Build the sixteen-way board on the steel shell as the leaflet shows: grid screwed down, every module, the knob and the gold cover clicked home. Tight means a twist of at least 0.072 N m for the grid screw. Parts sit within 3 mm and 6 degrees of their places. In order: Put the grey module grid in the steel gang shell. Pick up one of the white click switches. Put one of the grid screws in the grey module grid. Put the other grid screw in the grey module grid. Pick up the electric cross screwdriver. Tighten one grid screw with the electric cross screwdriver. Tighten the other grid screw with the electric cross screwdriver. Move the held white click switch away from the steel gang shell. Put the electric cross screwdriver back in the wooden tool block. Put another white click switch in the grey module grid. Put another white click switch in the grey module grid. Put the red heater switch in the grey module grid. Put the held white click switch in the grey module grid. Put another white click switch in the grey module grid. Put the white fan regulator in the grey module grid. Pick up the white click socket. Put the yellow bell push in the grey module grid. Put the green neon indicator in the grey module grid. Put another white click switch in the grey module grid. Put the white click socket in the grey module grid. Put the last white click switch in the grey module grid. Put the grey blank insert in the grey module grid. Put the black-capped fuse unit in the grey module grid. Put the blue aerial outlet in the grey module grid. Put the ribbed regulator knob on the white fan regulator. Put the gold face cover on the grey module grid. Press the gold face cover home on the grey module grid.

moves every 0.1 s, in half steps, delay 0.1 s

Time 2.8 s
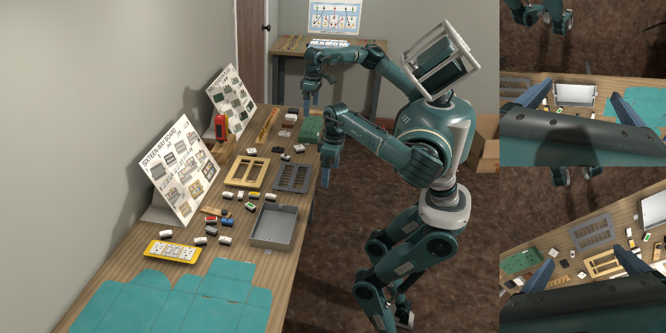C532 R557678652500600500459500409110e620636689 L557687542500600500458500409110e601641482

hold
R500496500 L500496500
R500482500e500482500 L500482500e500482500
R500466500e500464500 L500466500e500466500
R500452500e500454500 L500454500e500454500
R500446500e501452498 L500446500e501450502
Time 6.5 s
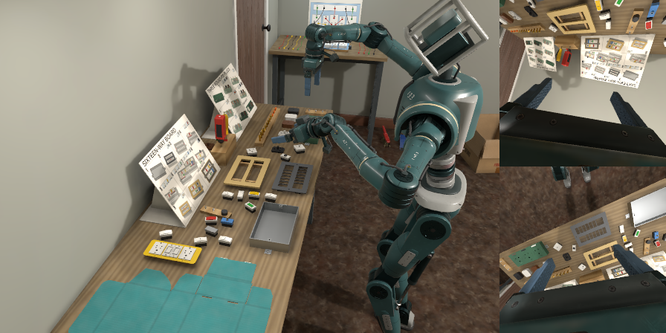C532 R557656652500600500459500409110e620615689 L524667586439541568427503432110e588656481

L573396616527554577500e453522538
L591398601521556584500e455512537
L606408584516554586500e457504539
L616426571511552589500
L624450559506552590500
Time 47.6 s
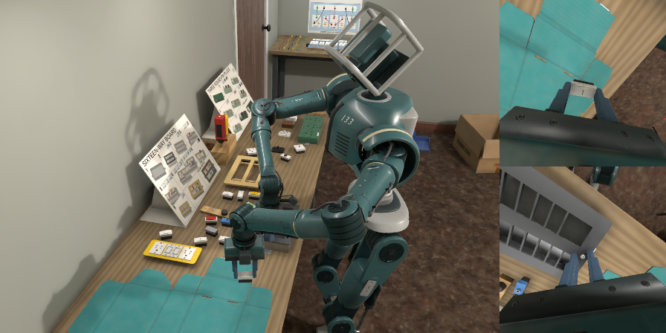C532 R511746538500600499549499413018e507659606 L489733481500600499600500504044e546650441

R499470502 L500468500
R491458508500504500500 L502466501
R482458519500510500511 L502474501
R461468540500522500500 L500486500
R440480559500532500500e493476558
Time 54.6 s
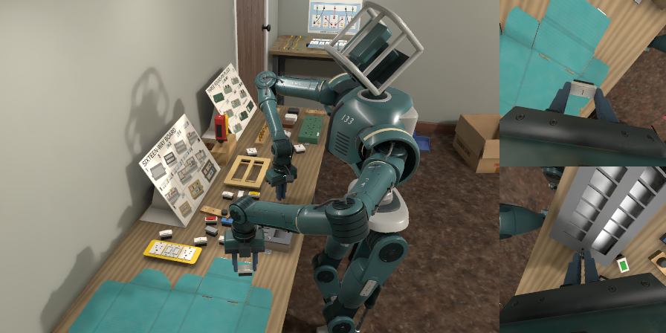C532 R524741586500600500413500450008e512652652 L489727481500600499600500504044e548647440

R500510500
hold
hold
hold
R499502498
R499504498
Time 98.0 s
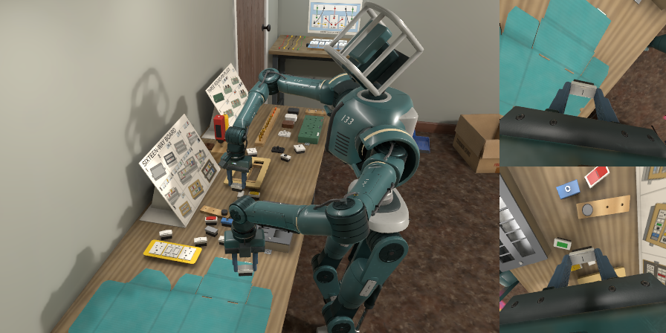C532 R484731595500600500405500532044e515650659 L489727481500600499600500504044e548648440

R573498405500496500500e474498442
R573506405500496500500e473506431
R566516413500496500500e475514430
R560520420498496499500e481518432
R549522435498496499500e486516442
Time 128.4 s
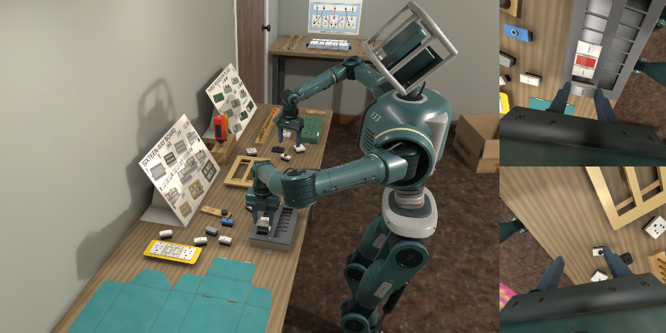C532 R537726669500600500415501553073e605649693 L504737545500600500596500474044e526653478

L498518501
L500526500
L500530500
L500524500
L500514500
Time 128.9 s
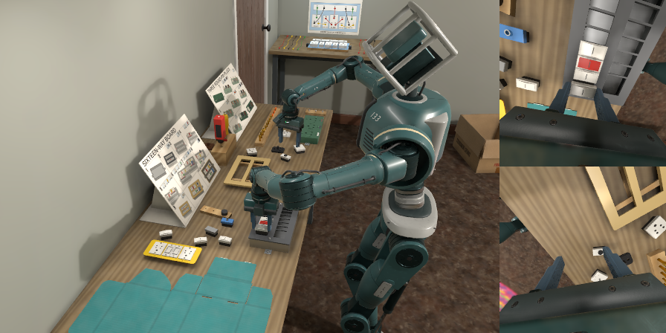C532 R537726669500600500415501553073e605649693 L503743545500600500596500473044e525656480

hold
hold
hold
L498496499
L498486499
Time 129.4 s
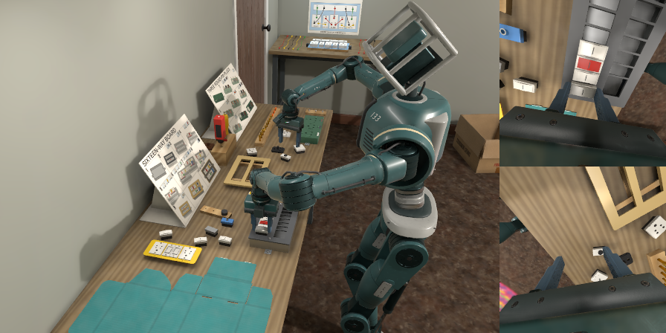C532 R537726669500600500415501553073e605649693 L503744545501600500596499473044e525657480

L500486500
hold
L502500501
hold
L500506500
L500510500
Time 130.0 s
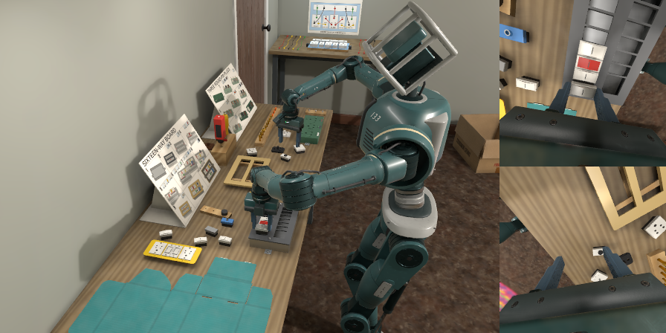C532 R537726669500600500415501553073e605649693 L503742545500600500596500473044e525656480

L500510500
L500508500
hold
hold
hold
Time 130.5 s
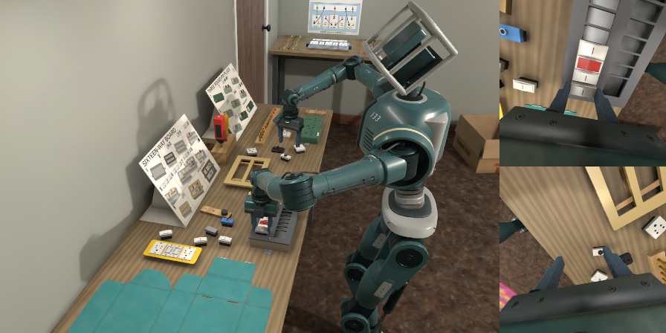C532 R537726669500600500415501553073e605649693 L503744545500600500596500473044e525657480

L500512500
L502524501
L502532501
L499532502
L500534500
L500530500
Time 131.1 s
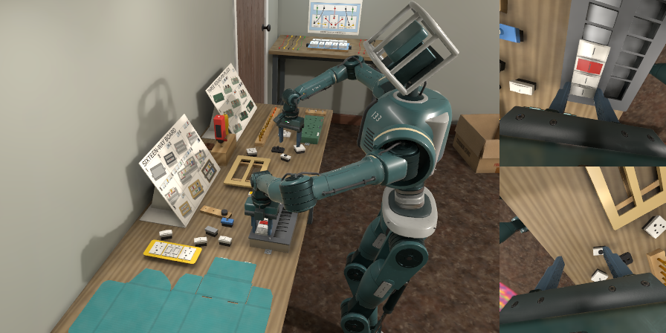C532 R538726669500600500415500553073e605649693 L503747545500600500596500473044e525659481

L502516501
L502502501
L502498501
hold
hold
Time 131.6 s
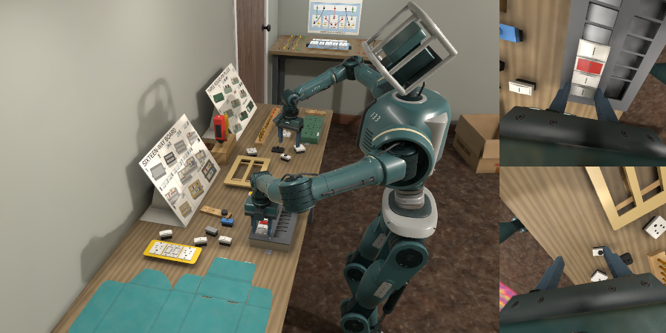C532 R537726669500600500415501553073e605649693 L503747545500600500596500473044e525659481

hold
hold
L501496502
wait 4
L500500500
hold
hold
hold
L500500500500500500510
L500500500500500500509
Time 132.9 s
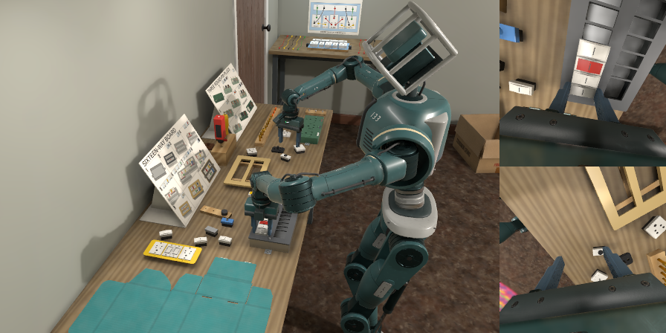C532 R537726669500600500415501553073e605649693 L503747545500600500596500473047e525659481

hold
hold
L500494500
L500478500
L498462501
L489456501
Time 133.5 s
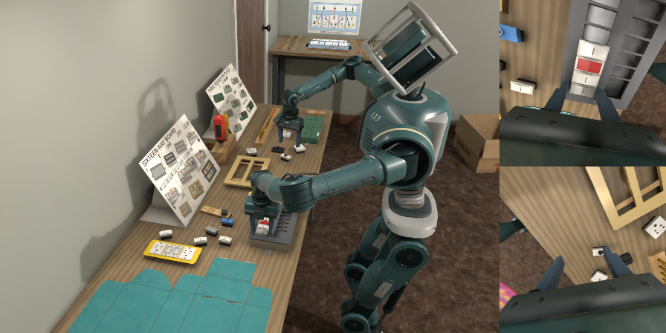C532 R537726669500600500415501553073e605649693 L503744545500600500596500473053e525657480

L471462500500502500512
L442482497500504500500
L417502498500504500500
L401520497500506500500
L398526498500506500500
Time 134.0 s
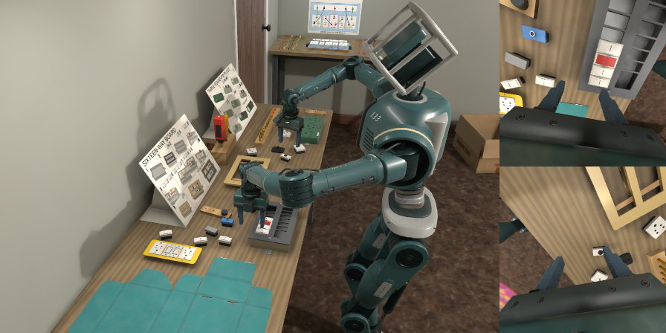C532 R537726669500600500415501553073e605649693 L489739545500600500596500471065e523657485

L413524499502504501500
L434518499501504502500
L458512500
L479508500
L492502500
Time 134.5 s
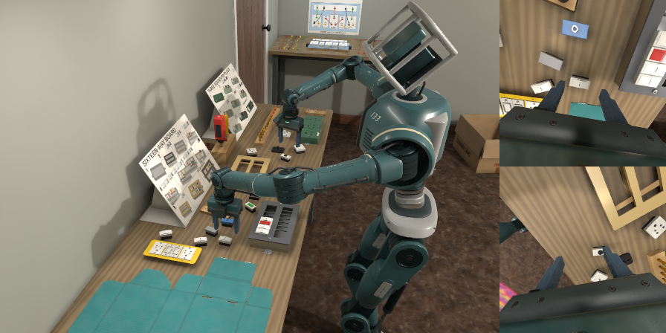C532 R537726669500600500415500553073e605649693 L472744545500600500594500467065e522662494

hold
hold
hold
hold
L497518497500500500494
L497534495
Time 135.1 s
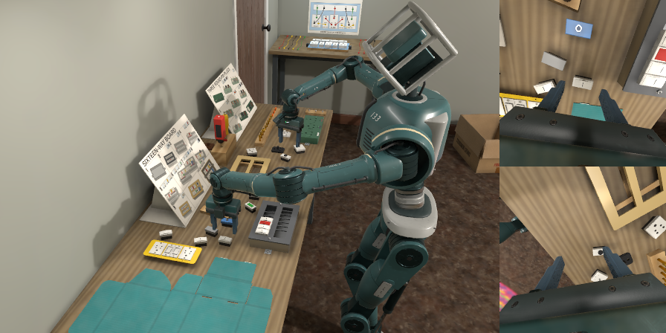C532 R537726669500600500415501553073e605649693 L471745544500600500594500467063e522663495

L499544496
L499540496
L501530498
L500516500
L500508500
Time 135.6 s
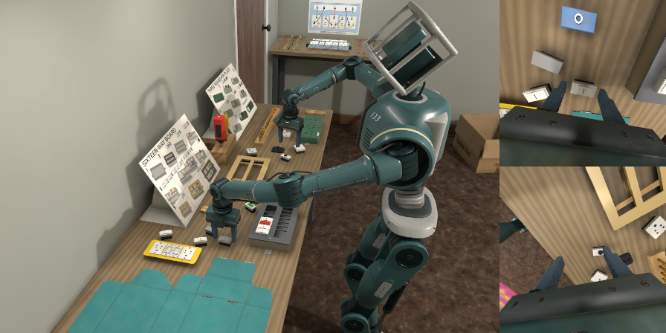C532 R537726669500600500415501553073e605649693 L471754544500600500594500467059e522667498

hold
hold
L500500500500500500471
hold
hold
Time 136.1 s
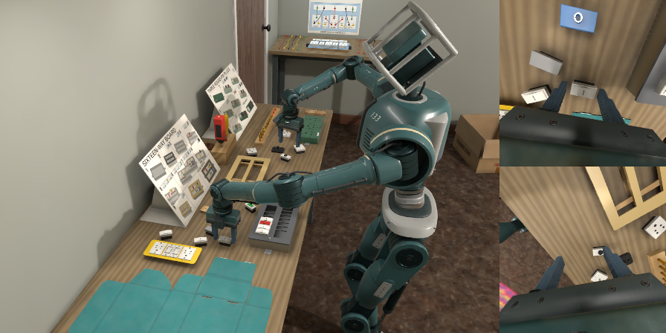C532 R537726669500600500415501553073e605649693 L471754544500600500594500467048e522668498

hold
hold
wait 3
L500482500
L500464500
L505448504
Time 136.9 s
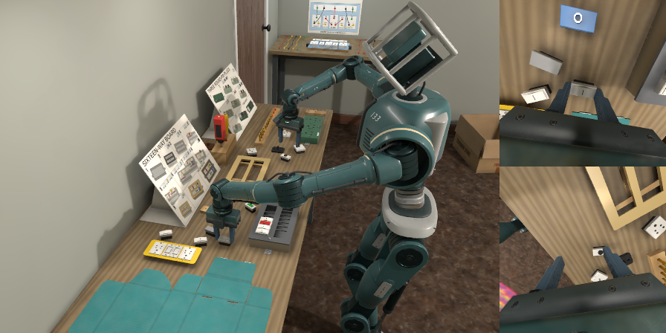C532 R537726669500600500415501553073e605649693 L471752544500600500594500467044e522666497

L516444509
L537448522501498498500e498458480
L562458538499496498500e501462482
L585472551498496499500e498476491
L601484560498496499500e498482499
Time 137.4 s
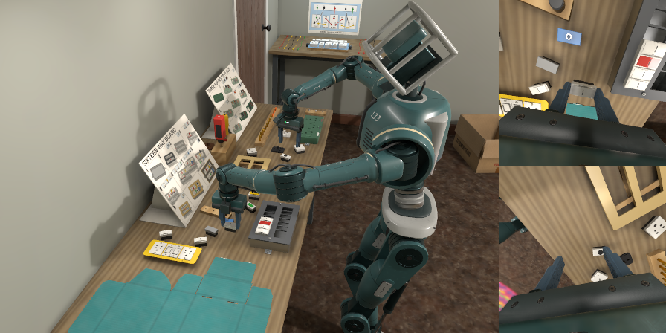C532 R537726669500600500415501553073e605649693 L478740548500600500595500468044e522658492

L603494560501494498500
L593498558501494498500
L579502549
L562502538500498500500
L541502525
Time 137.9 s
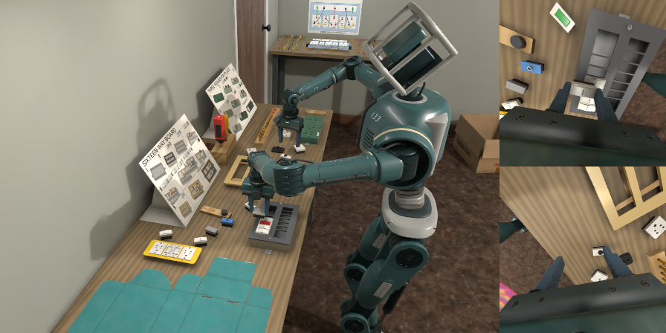C532 R537726669500600500415501553073e605649693 L503738563500600500596500472044e521655495

L524502516
hold
hold
hold
hold
hold
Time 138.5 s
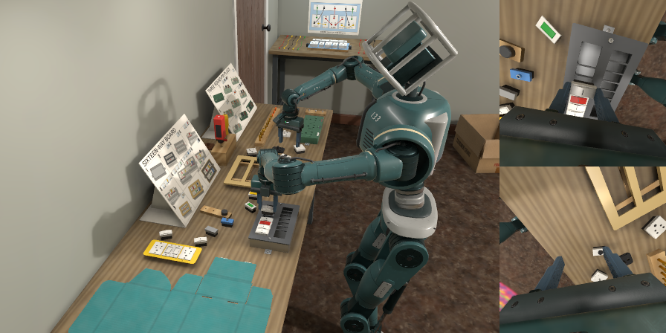C532 R537726669500600500415501553073e605649693 L509738567500600500596500473044e521656497

L500510500498498499500
L500522500
L502528501
L500524500
L498516499
L500508500
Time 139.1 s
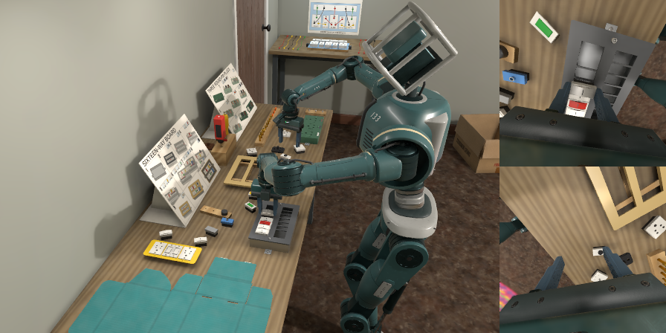C532 R537726669500600500415501553073e605649693 L509743567500600499596500474044e521659499

L500506500
hold
hold
hold
L498512499
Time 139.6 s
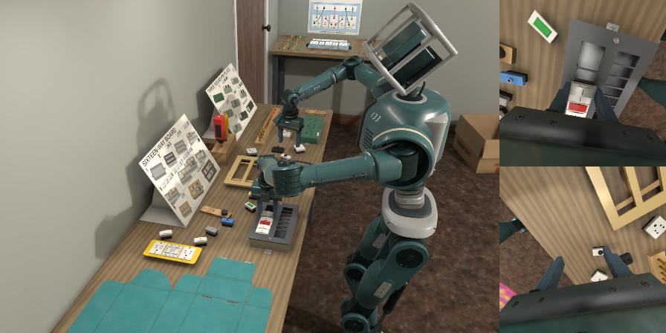C532 R537726669500600500415501553073e605649693 L509744567500600500596500474044e521659499

L498524499
L498532499
L498532499
L498534499
L498530499500500500500
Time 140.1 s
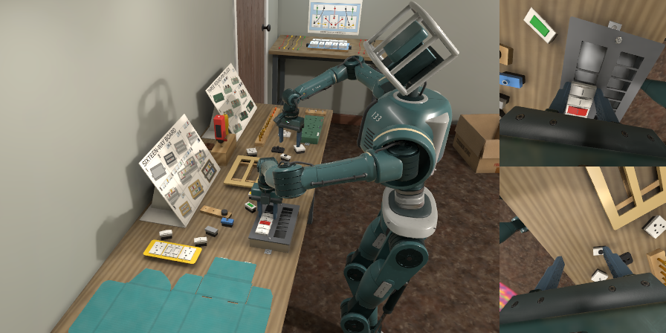C532 R538726669500600500415500553073e605649693 L509747567500600500596500474044e521661500

L498516499
L498502499
L498498499
hold
hold
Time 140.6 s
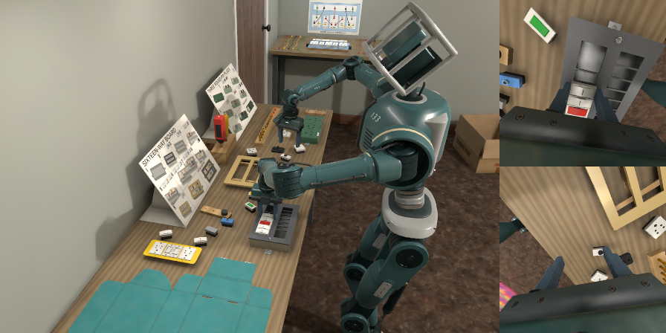C532 R537726669500600500415501553073e605649693 L509747567500600500596500474044e521661499

hold
hold
L498496499
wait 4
L500500500500500500500
hold
hold
hold
L500500500500500500510
L500500500500500500509
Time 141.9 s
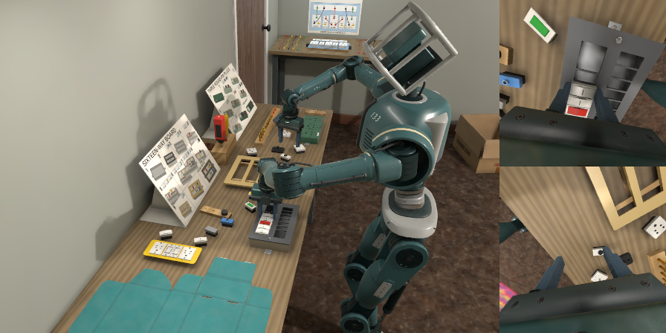C532 R537726669500600500415501553073e605649693 L509747567500600500596500474044e521661499

hold
hold
R505504510500506500500 L500494500
R516518538500520500500 L501478498
R528532567500536500500 L499460496
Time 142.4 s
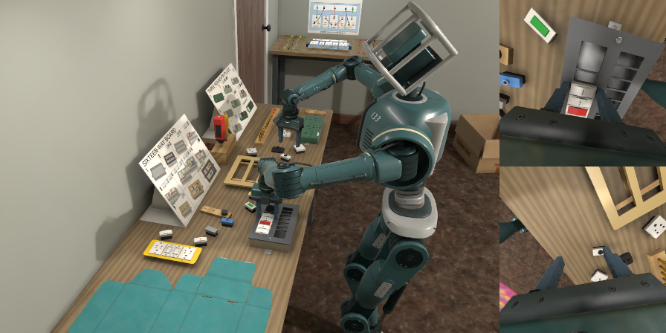C532 R538727671500600500417501556073e607650693 L509746567500600500596500474053e521660498

R537542591500548500500 L499450489
R544548603502556501500 L494452471498500499520
R543548605502556501500 L486460442
R539542593502552501500 L481470413
R533534577502544501500 L475478390
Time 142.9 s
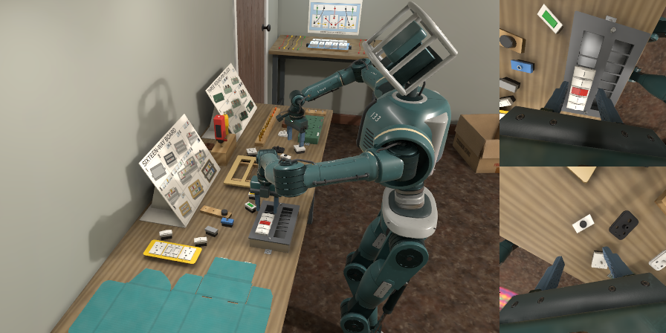C532 R548739695500600499451501587073e617654695 L507734558499600499597500474053e523653486

R526526558502532501500 L472484379
R516516538502520501500 L472486379501500498500e544486405
R508508521500510500500 L474486379e552486411
R502504507e498498499 L474486386500500500500e552488426
Re500496500 L476488394
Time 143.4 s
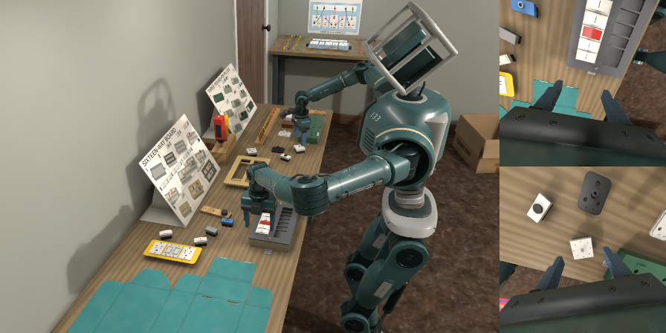C532 R553744707500600500471500596073e619655695 L500730529500600500597500474073e532650465

L478488414500500500500
L484494435
L489494459
L494496477
hold
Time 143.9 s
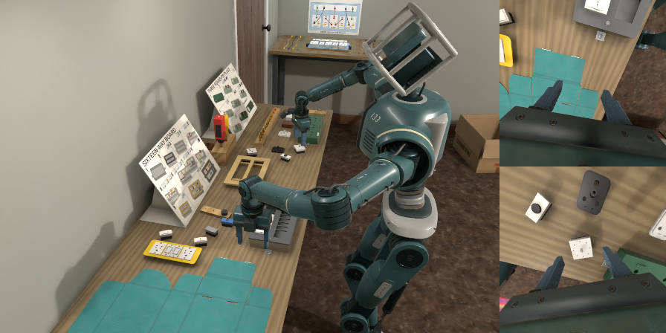C532 R553744707500600500471500596073e619655695 L495728508500600500596500474073e542650453

L499500498
hold
hold
R501514498500504500486
R499528496502508501500
R499534496502508501500
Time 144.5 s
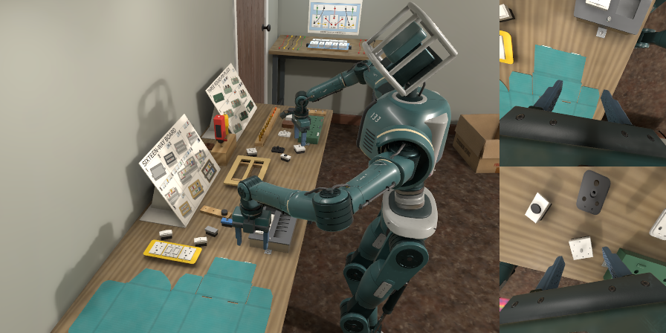C532 R553746706500600500473500596062e618656695 L495727507500600500597500474073e542650453

R499532498500504500500
R500524500
R500514500
hold
R500502500
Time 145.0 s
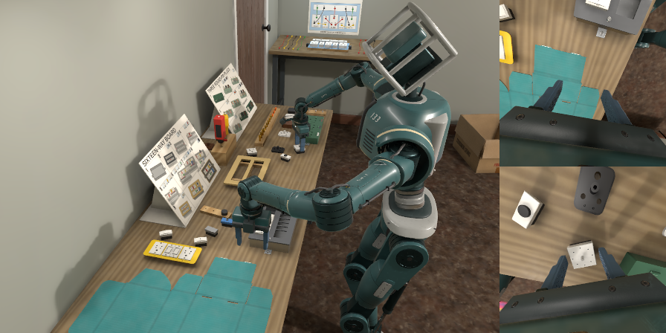C532 R553752706500600500476500597059e615658695 L495728507500600500597500474073e542650453

R500500500500500500471
hold
hold
hold
hold
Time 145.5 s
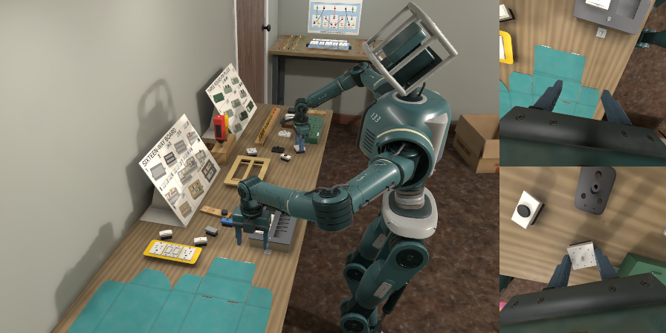C532 R553752706500600500476500597044e615658695 L495728507500600500597500474073e542650453

hold
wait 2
R500482500
R499462498
R497448491500502500500
R494444479
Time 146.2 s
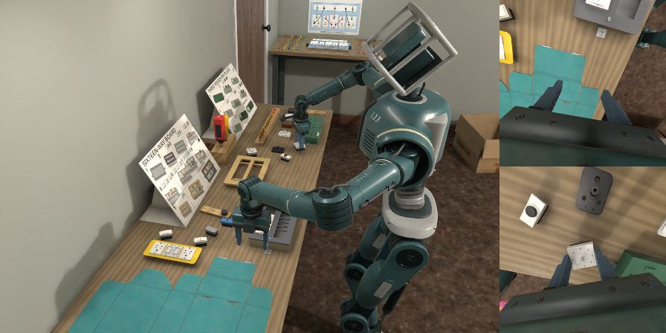C532 R553747706500600500476500597043e617656695 L495727507500600500597500474073e542650453

R483450451500506500500
R475458423500510500500e487484500
R466468398500512500500e471484498
R462472384500514500500
R462478378498514499500
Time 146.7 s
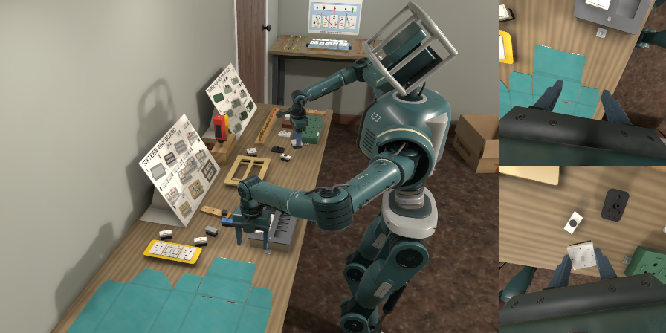C532 R546735684500600501485499599043e614652695 L495728507500600500597500474073e542650453

R460480377498514499500
R460488377500514500500
R462494378500514500500e418496475
R460498377500516500500e412496465
R460498377499516502500e410498458
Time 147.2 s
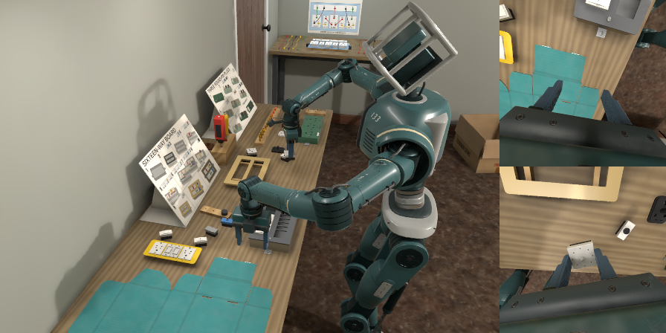C532 R535732651500600501498499600043e594651689 L495727507500600500597500474073e542650453

R461500373499514502500
R461500375498514499500
R462504378498514499500
R460506377499514502500
R461512375499514502500e422512414
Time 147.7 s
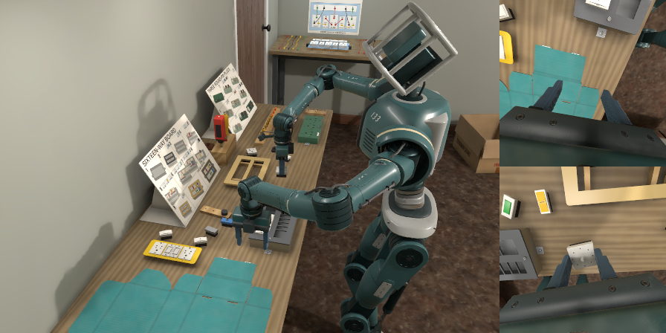C532 R525733618500600500511500599043e570654672 L495728507500600500597500474073e542650453

R461514380499514502500
R463516382500514500500
R465516387499514502500
R470516405499512502500
R478512428499508502500
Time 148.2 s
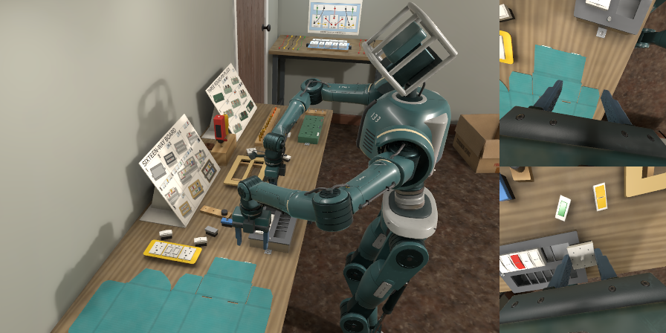C532 R515737588500600500524500597043e555659647 L495728507500600500597500474073e542650453

R485506454499506502500
R491504474
R495502488
hold
hold
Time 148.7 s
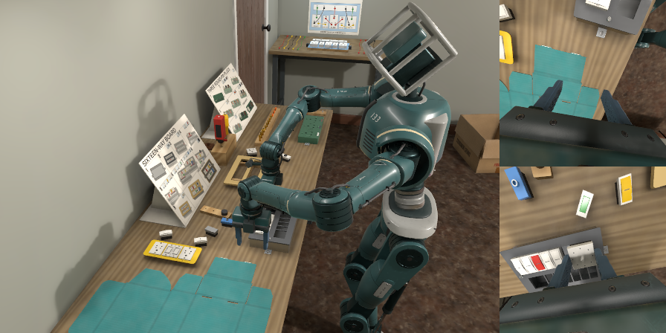C532 R513738581500600500527500596043e552661640 L495728507500600500597500474073e542650453

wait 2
R504504499499498498500
R509508497
R509514498
R504518499
R500518500
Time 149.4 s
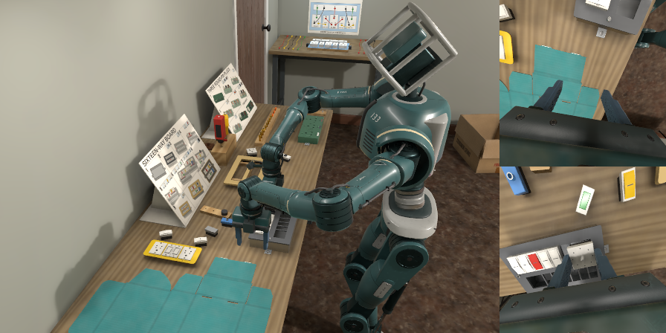C532 R514740580501600499526500597043e553662640 L495728507500600500597500474073e542650453

R500514500
hold
hold
hold
R500512500
R500524500
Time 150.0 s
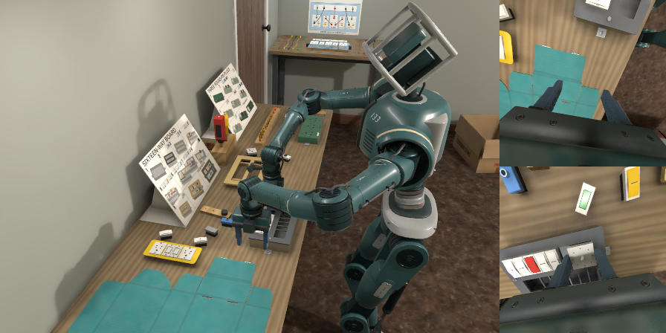C532 R514743580501600499526500597043e553664639 L495728507500600500597500474073e542650453

R500534500
R500532500
R502534501
R500530500
R500516500
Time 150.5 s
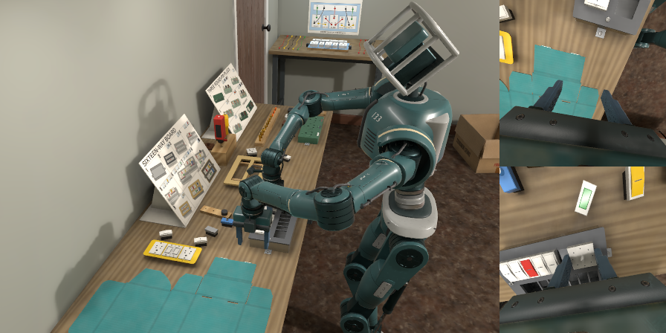C532 R514745580501600500526500597043e553665638 L495727507500600500597500474073e542650453

R500504500
R500500500
hold
hold
hold
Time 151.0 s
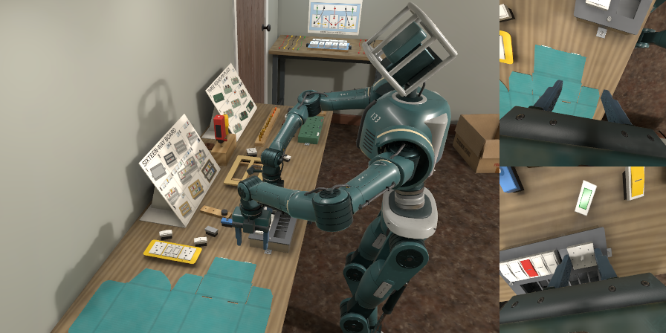C532 R514745580501600499526500597043e553665639 L495728507500600500597500474073e542650453

hold
R500498500
R500496500
R500494500
hold
hold
R500500500
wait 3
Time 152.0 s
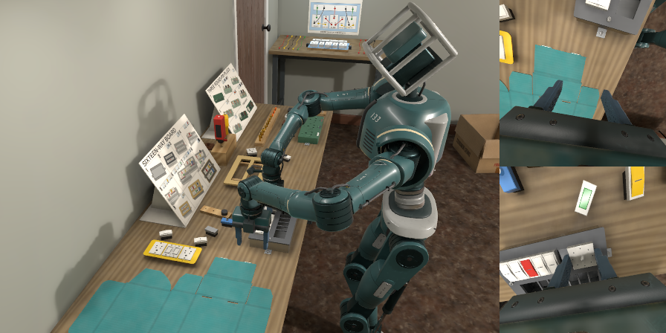C532 R514745580501600499526500597043e553665639 L495727507500600500597500474073e542650453

R500500500500500500510
R500500500500500500509
hold
hold
R502494501
R502478501
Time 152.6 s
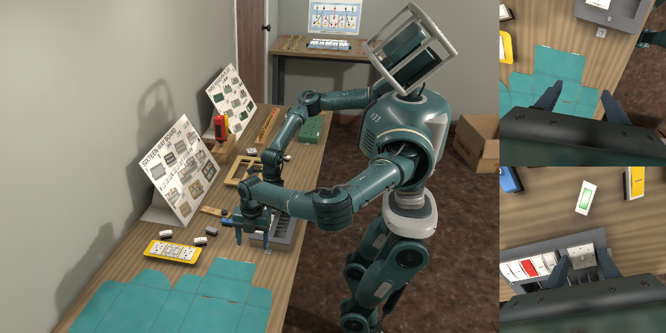C532 R514745580501600499526500597052e553665639 L495728507500600500597500474073e542650453

R499462504
R496452513499498502500
R494454534501496504521
R488468567502492509500
R483482597503488511500
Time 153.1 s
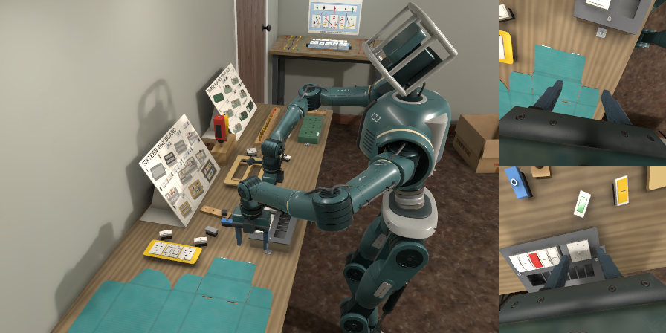C532 R513735585498600500524501597059e555658647 L495728507500600500597500474073e542650453

R481492618504486514500
R480498630504486516500
R477500631503486518500
R476500633502484520500
R477500631501484519500
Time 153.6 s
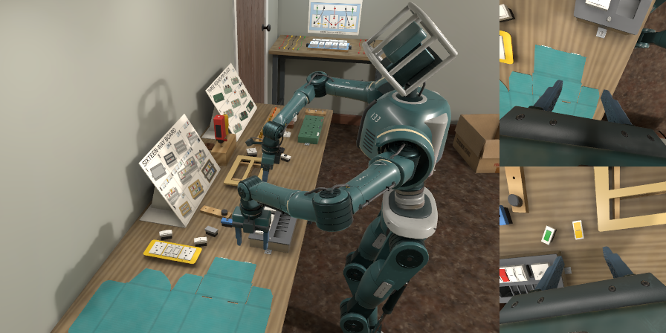C532 R508733614485599501513500599073e565655665 L495728507500600500597500474073e542650453

R480500630501486517500e562492563
R480500630501486517500
R477498631501484519500
R477500631501484519500
R480508630499486518500
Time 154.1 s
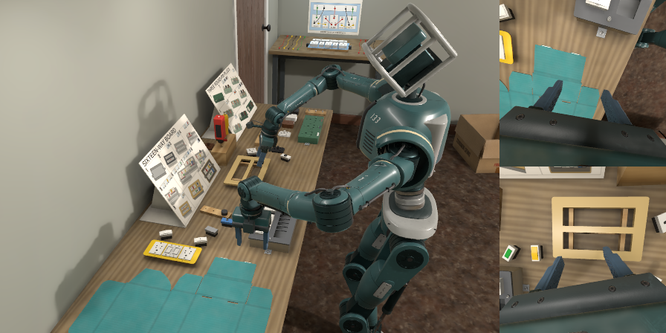C532 R502733652466594498496501600073e586656684 L495727507500600500597500474073e542650453

R480516628499486518500
R479522623499484516500
R479526619499484516500
R482526607499486516500
R485522590500490515500
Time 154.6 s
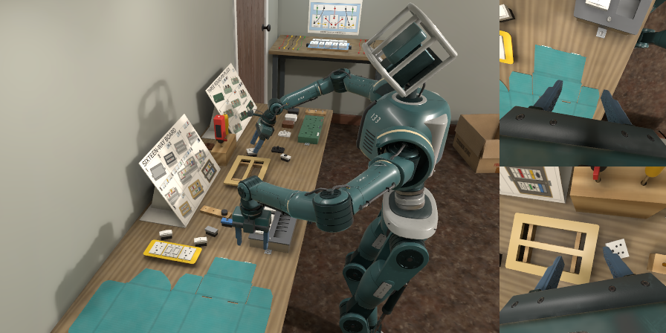C532 R497737683454588492484501599073e592662687 L495727507500600500597500474073e542650453

R489516565498492512500
R494510540500494508500
R497506522
R498502508
hold
